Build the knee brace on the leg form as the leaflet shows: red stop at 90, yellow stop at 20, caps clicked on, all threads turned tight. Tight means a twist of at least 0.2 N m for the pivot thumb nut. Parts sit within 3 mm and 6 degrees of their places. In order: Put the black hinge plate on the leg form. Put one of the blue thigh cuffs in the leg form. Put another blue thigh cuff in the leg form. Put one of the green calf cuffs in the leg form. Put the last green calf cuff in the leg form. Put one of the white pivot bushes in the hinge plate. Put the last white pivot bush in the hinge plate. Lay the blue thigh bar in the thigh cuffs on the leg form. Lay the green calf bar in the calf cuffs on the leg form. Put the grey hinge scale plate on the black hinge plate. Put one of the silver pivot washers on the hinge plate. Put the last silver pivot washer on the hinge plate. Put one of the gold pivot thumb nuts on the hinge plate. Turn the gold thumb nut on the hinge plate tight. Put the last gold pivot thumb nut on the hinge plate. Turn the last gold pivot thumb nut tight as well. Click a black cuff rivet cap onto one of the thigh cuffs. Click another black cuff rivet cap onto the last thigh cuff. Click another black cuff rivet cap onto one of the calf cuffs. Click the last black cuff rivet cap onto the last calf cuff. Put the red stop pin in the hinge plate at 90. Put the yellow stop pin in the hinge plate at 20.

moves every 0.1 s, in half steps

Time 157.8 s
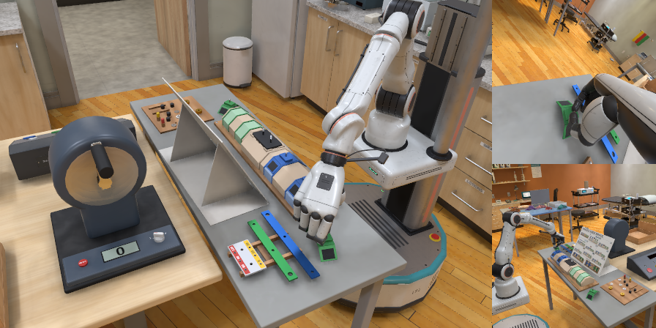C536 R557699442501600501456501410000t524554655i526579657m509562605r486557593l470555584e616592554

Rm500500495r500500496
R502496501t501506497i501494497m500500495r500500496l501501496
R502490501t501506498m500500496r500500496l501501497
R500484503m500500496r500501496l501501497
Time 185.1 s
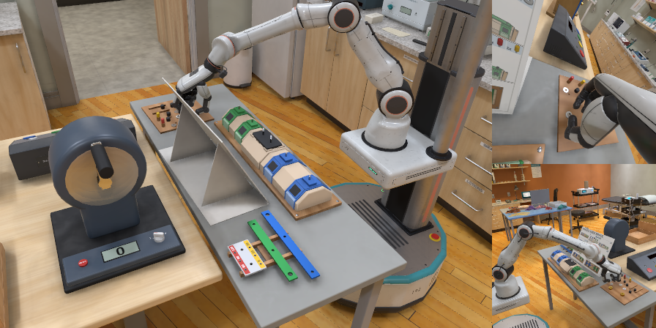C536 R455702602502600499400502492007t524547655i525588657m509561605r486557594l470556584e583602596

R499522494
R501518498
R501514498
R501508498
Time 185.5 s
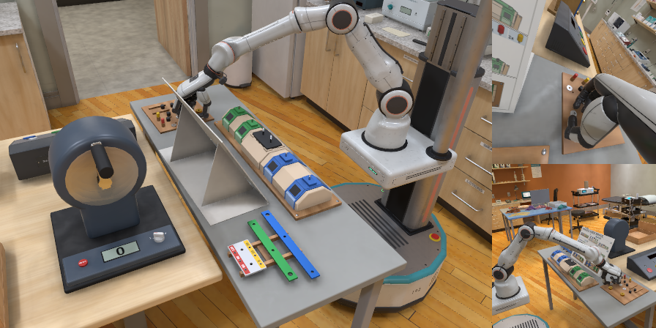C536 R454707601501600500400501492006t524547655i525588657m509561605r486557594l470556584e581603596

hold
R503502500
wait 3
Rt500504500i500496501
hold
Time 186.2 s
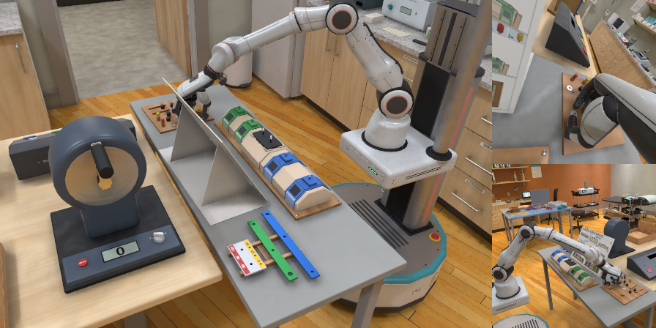C536 R454707601501600500400501492005t524547655i525587656m509561605r486557594l470556584e581603596

Rt500504499i500495500
Rt500504499i501495500
Rt500499499i500499499
Rt500501498i500497498m500501498r500500498l500500498
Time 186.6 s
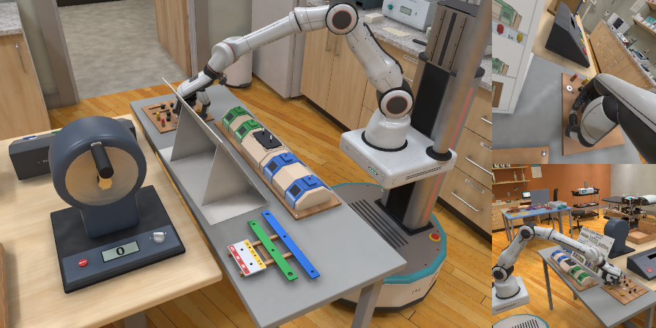C536 R454707601501600500400501492001t524550655i526583657m509561605r486557594l470556584e581603596

Rt500502498m500500495r500500496l501500496
Rr500500496
R503498500m500500495r500500496l501501496
R503492500m500500496r500500496l501501496
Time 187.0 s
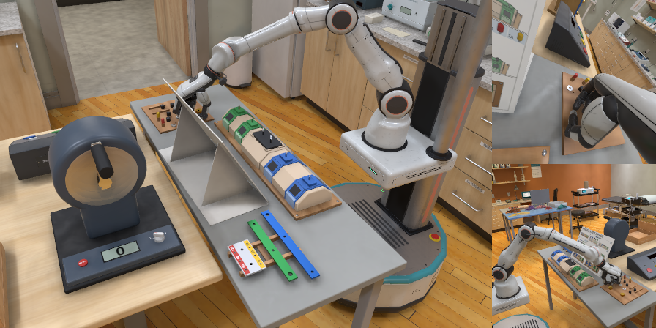C536 R454707601501600500400501492001t524550654i526583656m509561600r486557590l470556580e581603596

R503484500m500500496r500500496l500501497
R503476500m500500496r500501496l500501497
R503480500t500501500i500499500m500501497
Rm500501500r499502499l500501500
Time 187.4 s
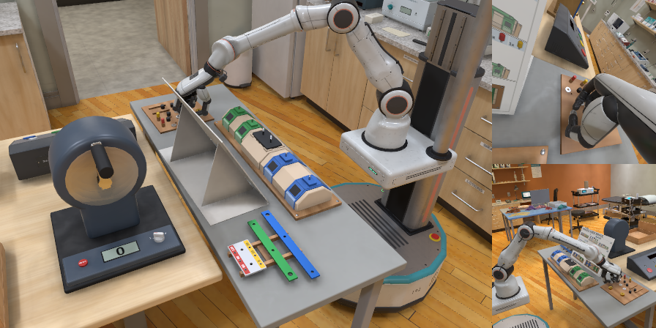C536 R454704601501600500400501493002t524550654i526583656m509562594r487558584l470558576e582602596

R500496500r499501501l500500501
Rt500502500i500498500m500500502l500499502
Rr500500501
hold
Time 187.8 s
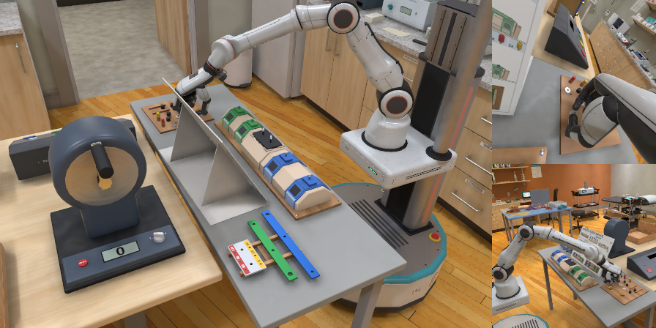C536 R454704601501600500400501492001t524550655i525583657m509562595r486558585l469557577e582602596

Ri500497499m500500501
Rt500502499
hold
R503486500
R503466500
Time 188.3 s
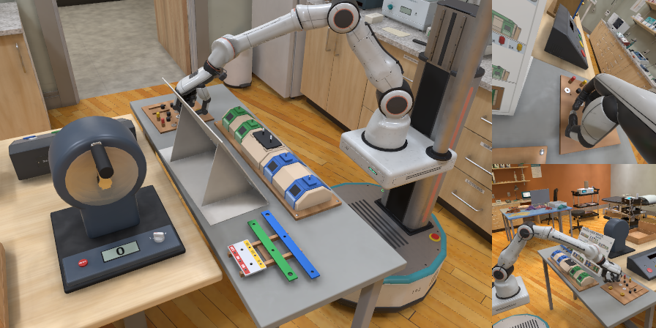C536 R454702601501600500400501492001t524550655i525583657m509562596r486558585l469557577e582602596

R508446496
R518436486
R534434470
R553438454500498500500
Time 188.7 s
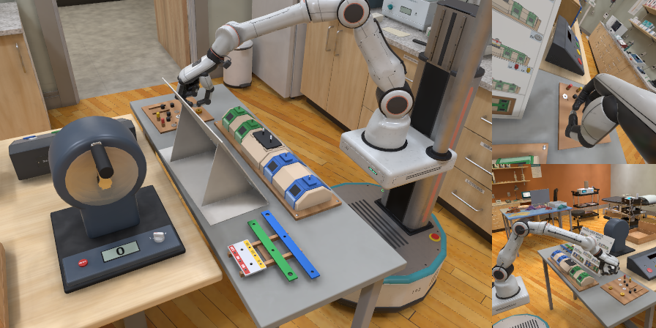C536 R459689597500600500400500492001t524550655i525583657m509562596r486558585l469557577e589597594

R567450445
R574464438500500500500t501503499i501497498
R577474434i501496498m500500499
R578478433t501504499m500500498r500501499l501501499
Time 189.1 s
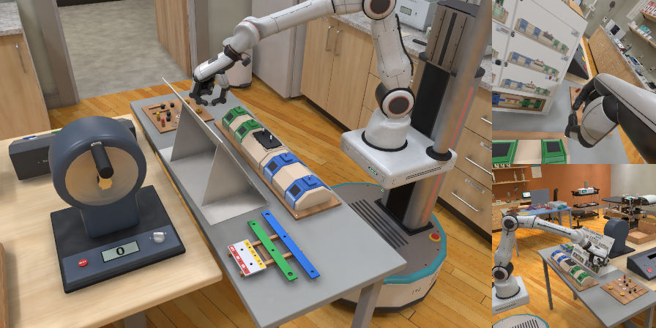C536 R475681583499600500400499492001t525550655i526582657m509562596r486558585l469557577e605589589

R579480434t500504498m500501497r500501498l501501498
R581482432498500499500r500501497l500501498
R581484432m500501498l500501498
R579488431r499501498
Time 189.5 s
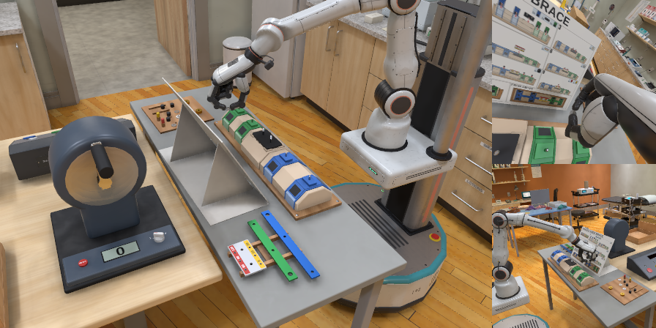C536 R492678569498600500400498493002t525550655i526582657m509563593r486559583l469559575e622584587

R578492433
R576496432
R574498435
R568500440498498499500
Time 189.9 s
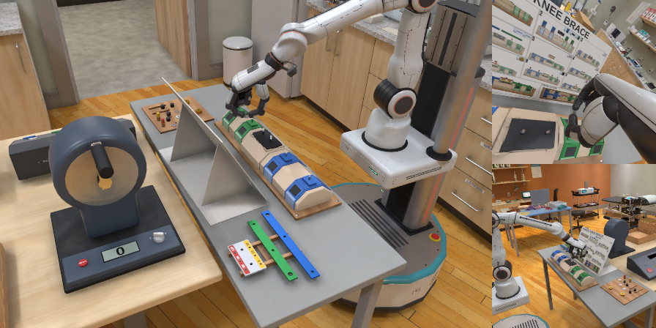C536 R508677554498600500400498493002t525550655i526582657m509564592r485560582l469559574e636583587

R561502445
R555502451
R550502457
R544502463
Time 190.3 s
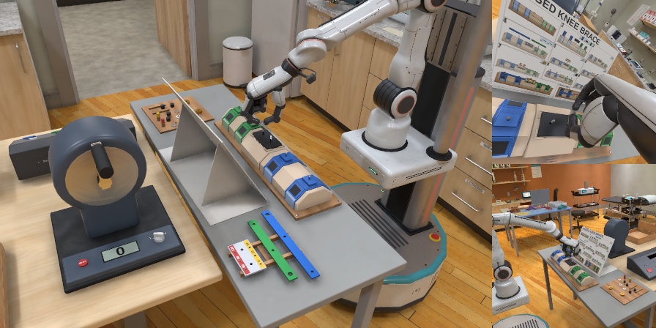C536 R519677544497600500400497493002t525550655i526582657m509564592r485560582l469559574e644583590

R538506468
R531506471
R525510479
R518512486
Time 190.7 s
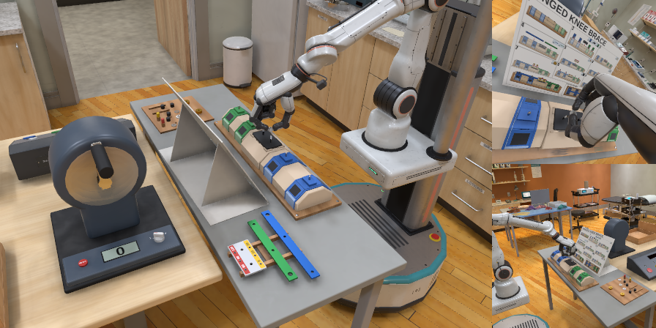C536 R525679539498600500400498492002t525550655i526582657m509564592r485560582l469559574e646583592

R510512493
R503508495t500503499i500497499
R501504498498500499500m500499502r500500502l501499501
R500502500m500499503r500499503l501499502
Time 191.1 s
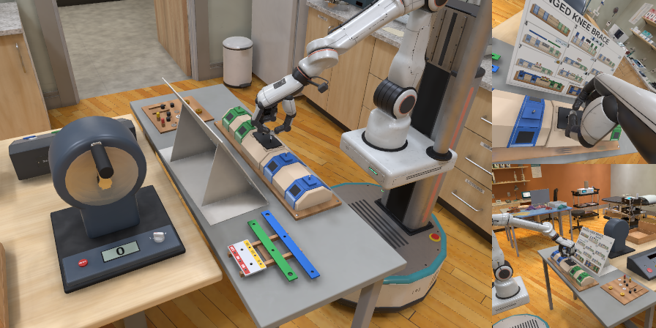C536 R526681537498600499400498492002t524550655i525582657m509563593r485560582l469558575e646583592

Rm500499503l501499502
Rl501499502
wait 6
R500500503
hold
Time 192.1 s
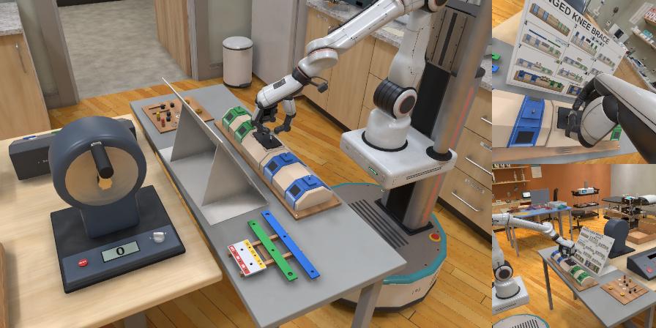C536 R526681538498600499400498492001t524550655i525582657m509562595r486559585l470557577e646583592

R499500502
hold
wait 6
R499502502
R499506502498500499500
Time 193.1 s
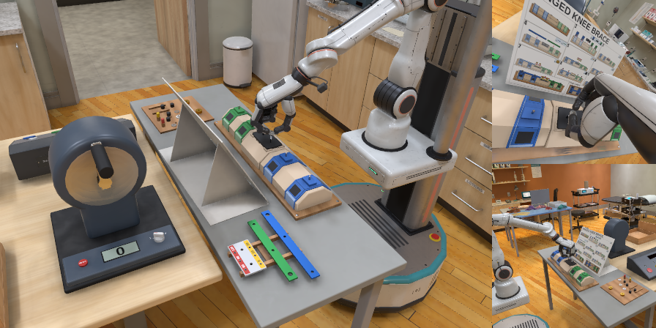C536 R526681538498600499400498492001t524550655i525582657m509562595r486559585l470557577e646583592

R499508502
R500508500
R502508501
R502508501
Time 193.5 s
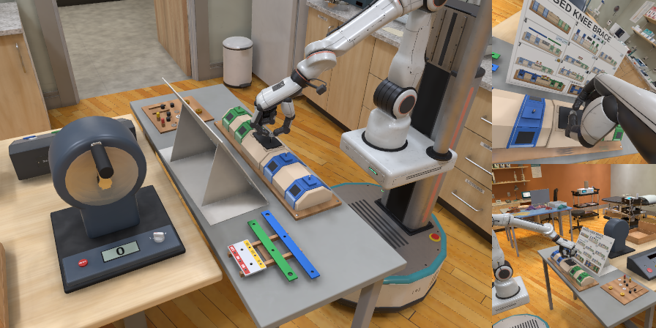C536 R526683537499600498400499492001t524550655i525582657m509562595r486559585l470557577e645583592

hold
hold
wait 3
R499508502
R499518502
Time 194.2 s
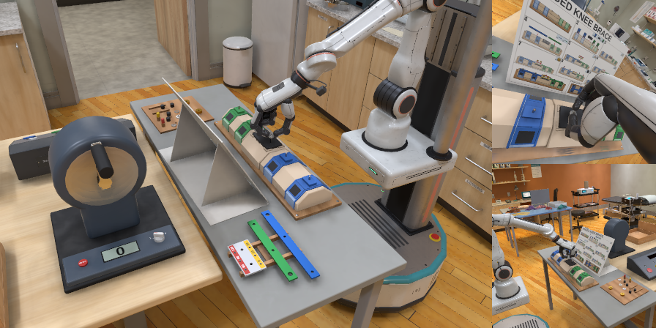C536 R526684538499600498400499492001t524550655i525582657m509562595r486559585l470557577e644583591

R502522501
R502518501
R502520501500500497500
R500520503t500502500i500498499m500500501r500500501
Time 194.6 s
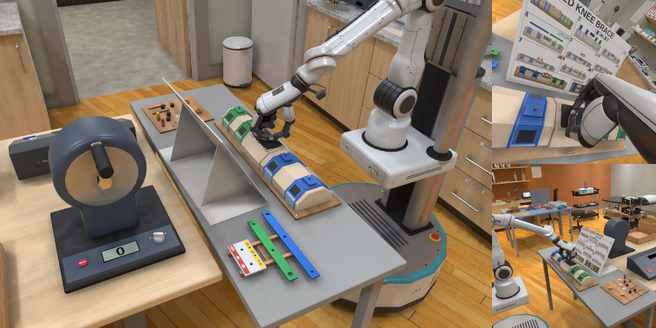C536 R526687537499600498400499492001t524550654i526582656m509562595r486559585l470557577e643583591

R500518503t500501501i500499500r500500501
Rt500500501i500500501m500500499r500500499
Rt500499500i500501500m500500499r500500499
Rt500497500i500502500
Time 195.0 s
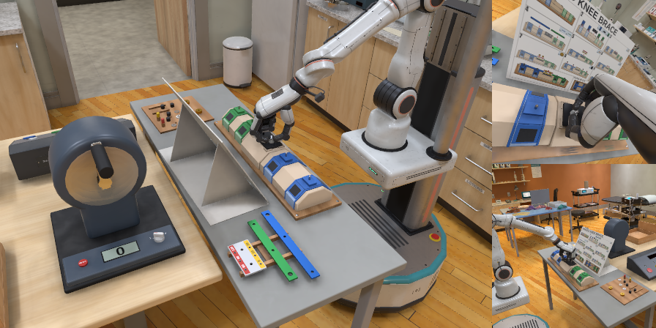C536 R526689538500600498400500492002t524549654i525583657m509562595r486559585l470557578e642583590

hold
Ri499503500m500500503r500499502l500500502
hold
Ri500501500
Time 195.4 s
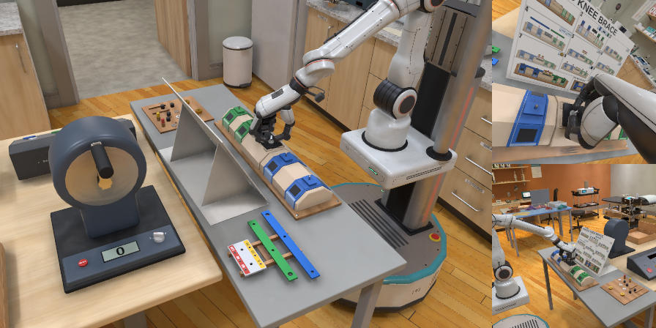C536 R526689538500600498400500492006t524547654i525587657m509562597r486558587l469557579e642583590

Rm500500503r500500503l500500502
Rl501499504
Rm499500503r500500503
Rm499500503r500500503
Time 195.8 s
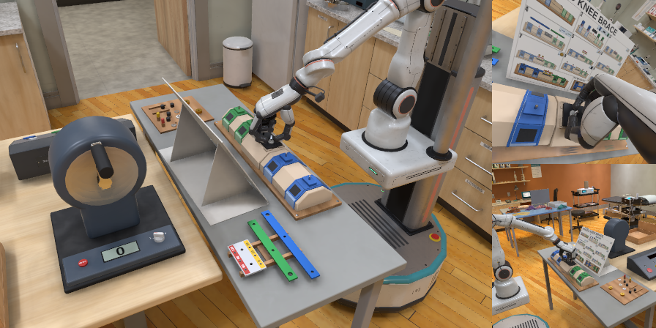C536 R526689538500600498400500492006t524547654i525587657m509562601r486558590l470556583e642583590

R499496502m500500503r500500503l500500502
R498478503m500500503
R491460509m500500503
R474454523500506500500r500499501
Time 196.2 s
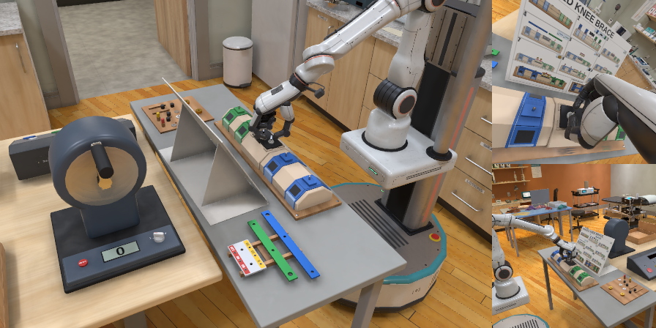C536 R525685538500600498400500492006t524547654i525587657m509561604r486558593l469556585e643583591

R454464541500514500500
R434476554500520500500
R423488563500526500500
R419496568503528500500
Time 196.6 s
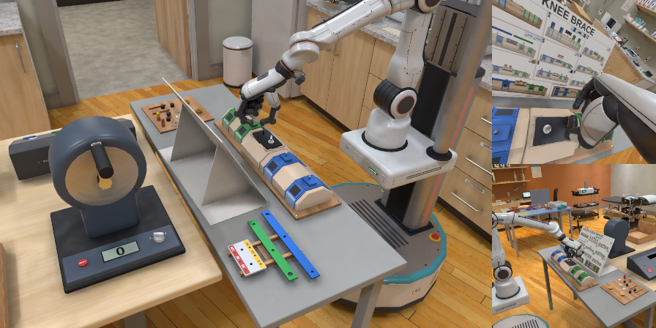C536 R512679549500600497400501507006t524547654i525587657m509561605r486557594l469556585e637583588

R417498568503528500500
R417498568502528501500
R417500568502530501500
R417500568503530502500
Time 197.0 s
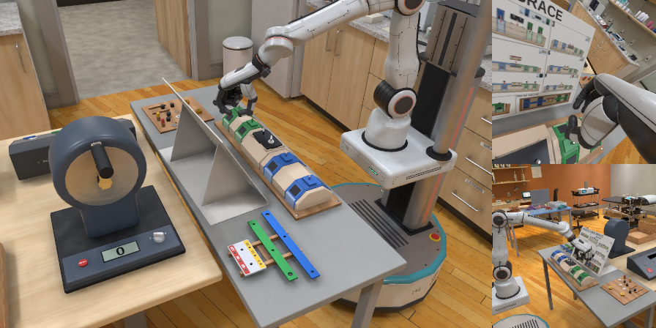C536 R494679564501600497404502528006t524547654i525587657m509561605r486557594l469556585e623584584

R417500568503530502500
R418498569503528502500
R418500569503528502500
R418500569503530502500
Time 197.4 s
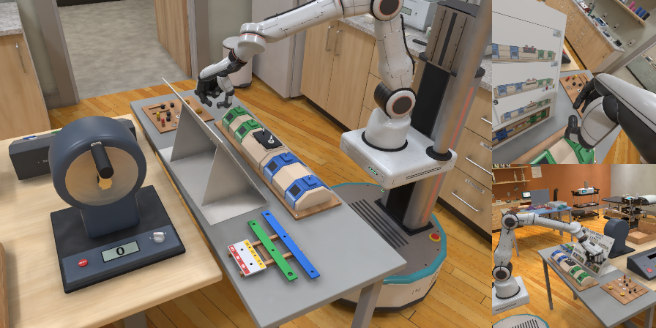C536 R476679579501600497412502548006t524547654i525587657m509561605r486557594l469556585e606588583

R418500569503528502500
R419498568502528504500
R425500564502528504500
R429506562503526502500
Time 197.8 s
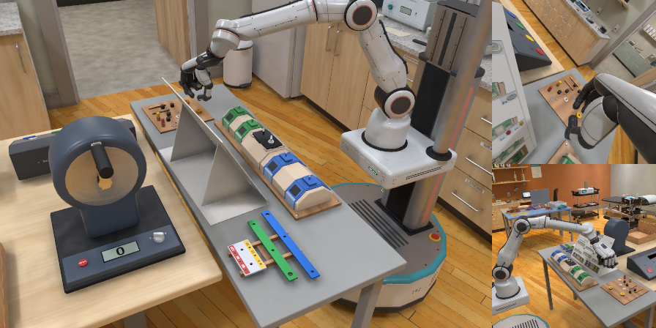C536 R459679593501600498424502565006t524547654i525587657m509561605r486557594l469556585e589597584

R433514555502524501500
R445524546502522501500
R456534537503518502500
R470542525503516502500
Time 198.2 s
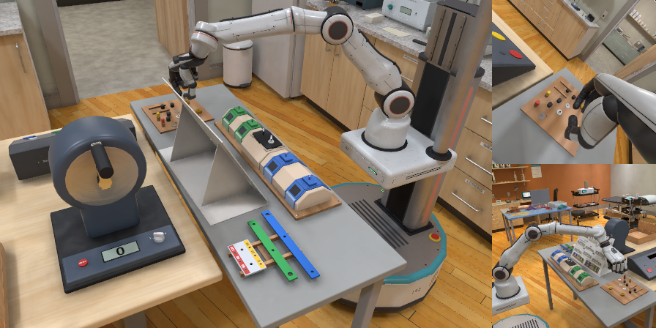C536 R446685604501600498436502577006t524547654i525587657m509561605r486557594l469556585e574609586

R481546516502514501500
R491544509502512501500
R498538503500508503500
R501528498
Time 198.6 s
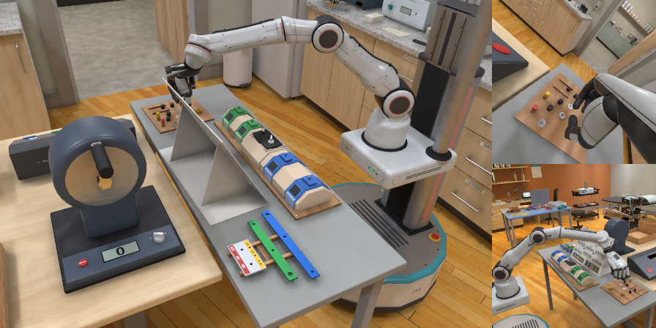C536 R443694606500600498443502582006t524547654i525587657m509561605r486557594l469556585e569615586

R503522500502500501500
R501514498
R501508498
hold
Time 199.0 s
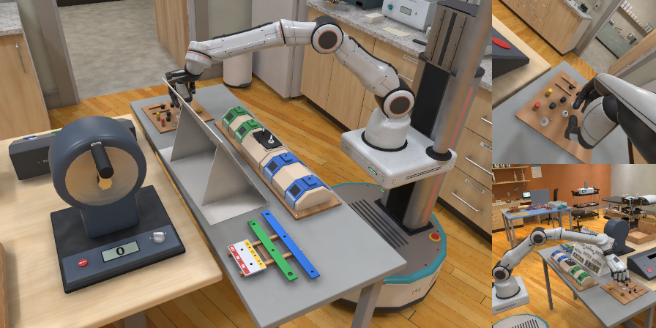C536 R443698606500600499443501582006t524547654i525587657m509561605r486557594l469556585e568616586

hold
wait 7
R503496500
hold
hold
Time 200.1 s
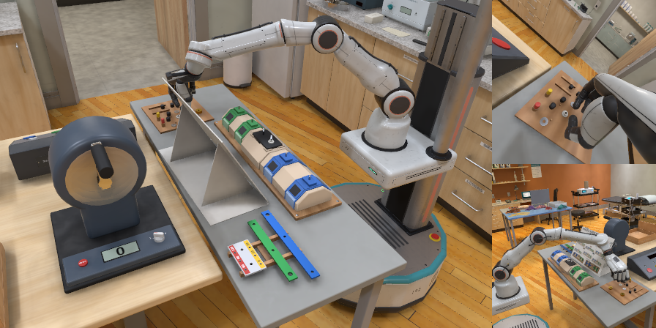C536 R443698606500600499443501582006t524547654i525587657m509561605r486557594l469556585e568615586

hold
hold
R503498500
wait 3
R494510498
R487522498500502500500
R487530498
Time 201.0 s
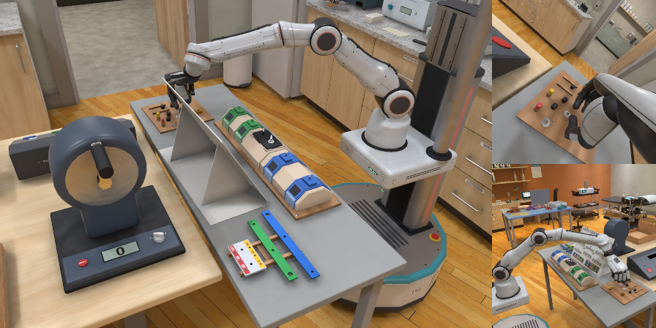C536 R442700606500600499443501582006t524547654i525587657m509561605r486557594l469556585e567618586

R491526499
R496522499
R500518500
R501512498
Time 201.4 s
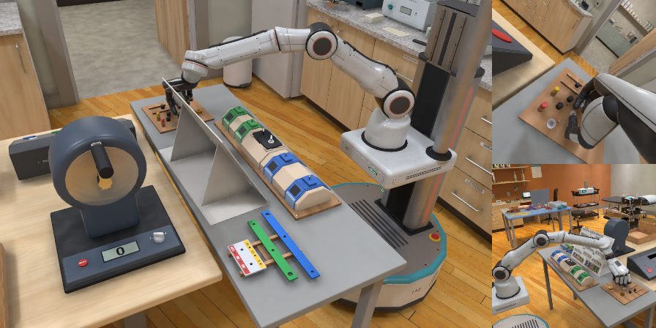C536 R440706605500600499444501583006t524547654i525587657m509561605r486557594l469556585e564621585

R503506500
R503504500
hold
Ri499501500
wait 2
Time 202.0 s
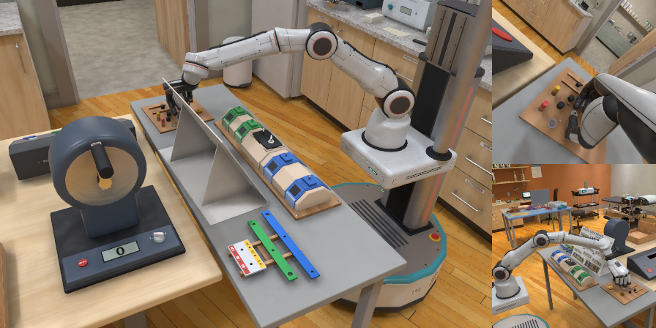C536 R440707605500600499444501583006t524547654i525587656m509561605r486557594l469556585e564621585

Rt500505500i500496500
hold
hold
Rt501498500i500501500
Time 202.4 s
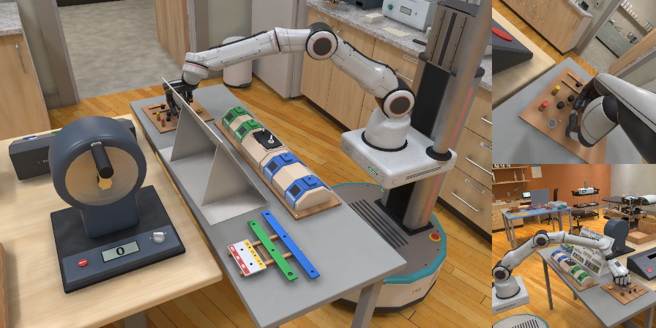C536 R440707605500600499444501583001t524550655i525584656m509561605r486557594l469556585e564621585

Rt501500499i500499500m500500499r500500499l501500499
Rt501502499i501497499m500500495r500500496l501501496
R503496500r500500496
R503490500t500503499m500500495r500500496l501501496
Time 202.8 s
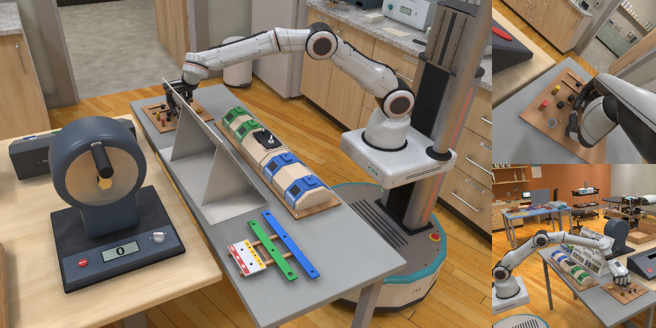C536 R440707605500600499444501583001t525550654i526583656m509561600r486557590l470557581e564621585

R500482500m500500495r500500496l501501497
R500476500r500500496l500501497
R502480501i500497499m500500496r500501496l500500497
Rm500501496r500501496l500501497
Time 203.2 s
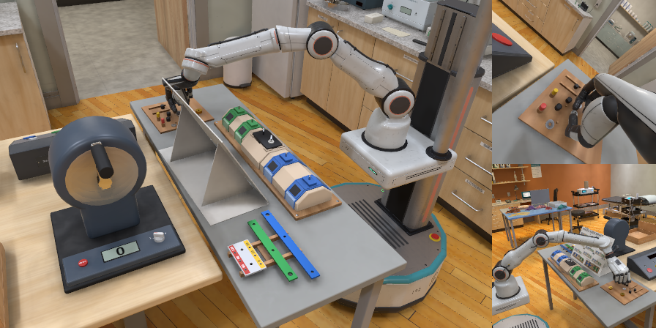C536 R440703605500600499444501583001t524550654i526583656m509562595r486557585l470558577e565620585

Rl500501497
R503498500m500501498r499502498
hold
hold
Rr500502499
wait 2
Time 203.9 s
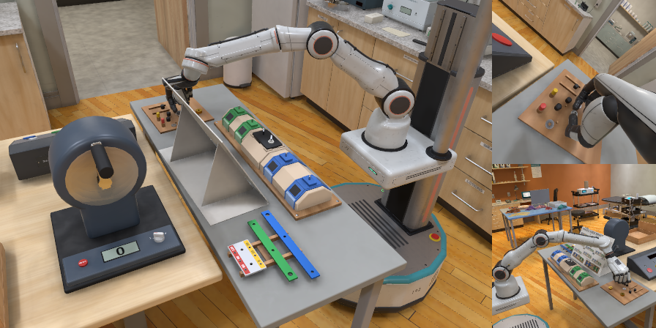C536 R440703605500600499444501583002t524550654i526583656m509563592r486560582l469559574e565620585

R517484497
R533470494500498500500
R556464491502492501500
R577470489500486500500
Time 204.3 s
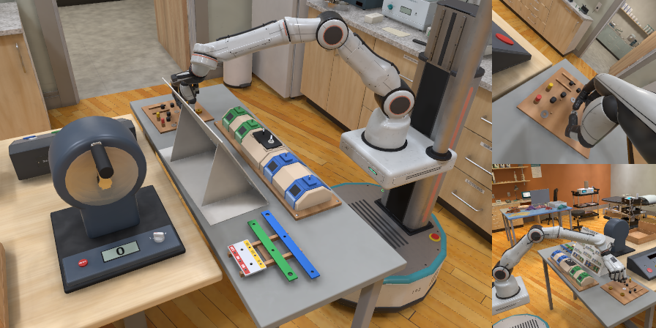C536 R449698604500600500440500580002t524550654i526583656m509563592r486561582l469559574e572612585

R594474486500482500500
R603474483500480500500
R604474471500480500500
R601472462498480499500
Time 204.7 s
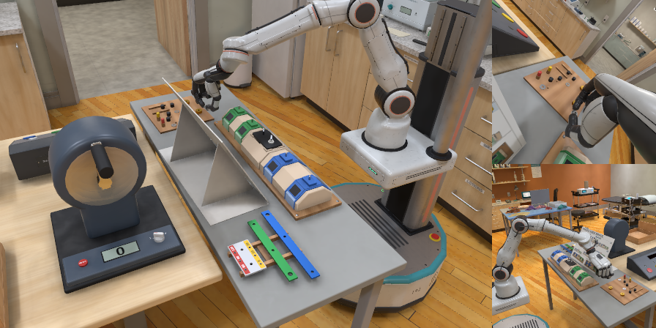C536 R470693599498600500429499570002t524550654i526583656m509563592r486561582l469559574e593594585

R595474450500478497500
R591474442500478497500
R583474432500478497500
R575474423500480497500
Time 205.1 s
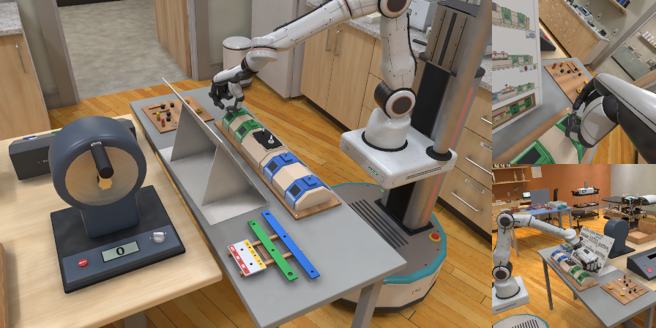C536 R489687586497600500418498558002t524550654i526583656m509563592r486561582l469559574e614586585

R570476420500480497500
R568476419498478496500
R565478423498480496500
R560480427497482498500
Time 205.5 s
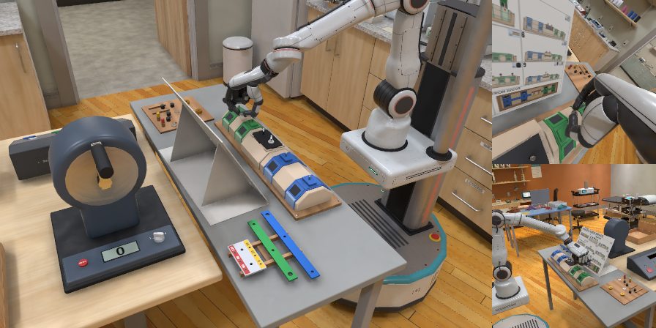C536 R502683571498600500411498546002t524550654i526583656m509563592r486561582l469559574e628583585

R555480434498482499500
R549482442500484497500
R543486447498486496500
R538488451497488498500
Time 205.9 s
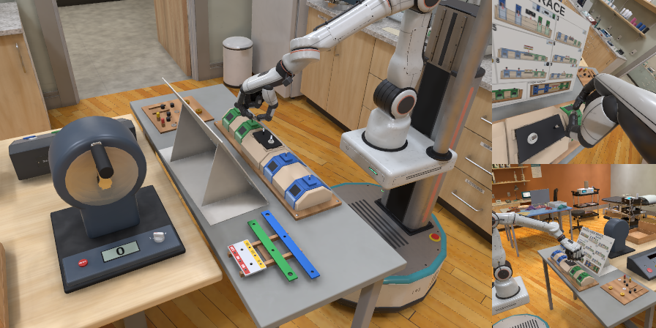C536 R514680556497600500406497534002t524550654i526583656m509563592r486561582l469559574e638583588

R532492459497492498500
R526496467498494499500
R520502475
R516506482
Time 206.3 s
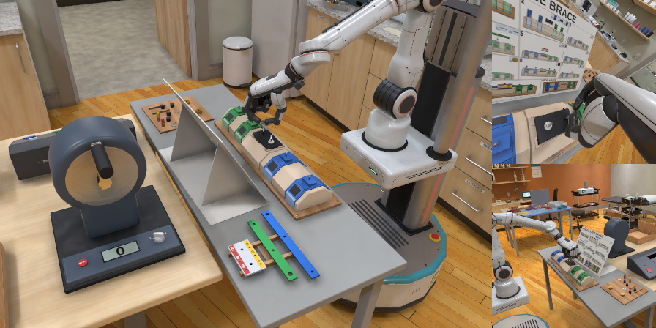C536 R519679550497600500405497531002t524550654i526583656m509563592r486561582l469559574e641583590

R507508490
R501506496
R500504500500500497500
hold
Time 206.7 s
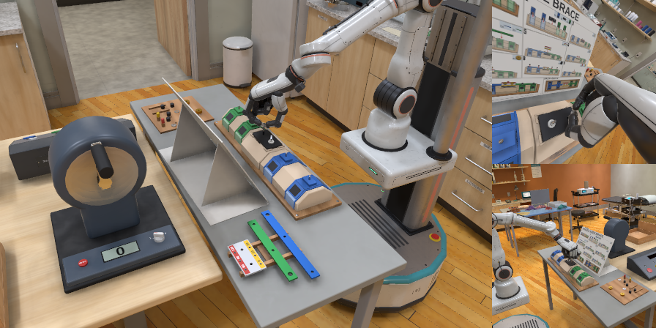C536 R520681548498600500405498531002t524550654i526583656m509563592r486561582l469559574e640583589

hold
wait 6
R499500502t501504499
hold
hold
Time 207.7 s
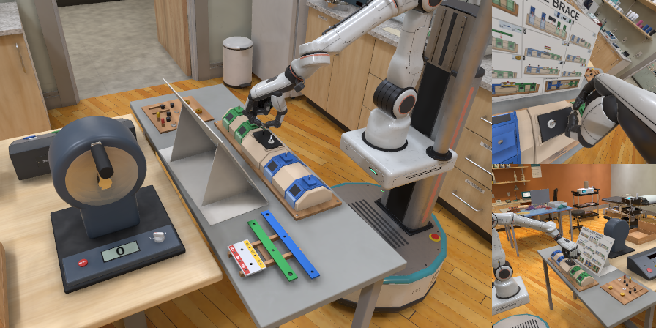C536 R520681548499600500405499531002t525550655i526583656m509563592r486561582l469559574e640583589

hold
hold
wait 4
R502502501
R502506501
